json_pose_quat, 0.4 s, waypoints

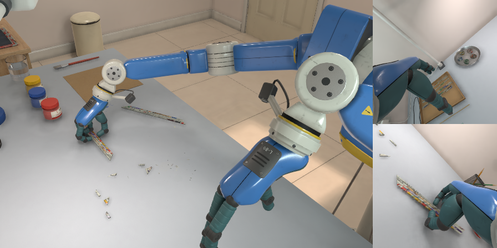R 566 -671 0, 1 0 -100, 100 -1 0, 10, tips 17 25 107, 19 57 108, 7 44 65. L 611 -24 279, 0 0 -100, -100 0 0, 96, tips 15 12 123, 21 -106 124, 4 -106 125. Camera 878 190 692, -50 -64 -59, -79 61 1
{"right": {"position": [0.566, -0.671, 0.000], "rotation": [0.001, 0.711, 0.703, 0.002], "gripper": 0.010, "thumb": [0.017, 0.025, 0.107], "index": [0.019, 0.057, 0.108], "middle": [0.007, 0.044, 0.065]}, "left": {"position": [0.611, -0.024, 0.279], "rotation": [0.000, 0.707, -0.707, -0.002], "gripper": 0.096, "thumb": [0.015, 0.012, 0.123], "index": [0.021, -0.106, 0.124], "middle": [0.004, -0.106, 0.125]}}

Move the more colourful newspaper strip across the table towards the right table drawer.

{"right": {"position": [0.566, -0.670, -0.002], "rotation": [0.002, 0.710, 0.704, 0.002], "gripper": 0.007, "thumb": [0.017, 0.027, 0.105], "index": [0.020, 0.052, 0.105]}, "left": {"rotation": [0.000, 0.707, -0.707, -0.001]}}
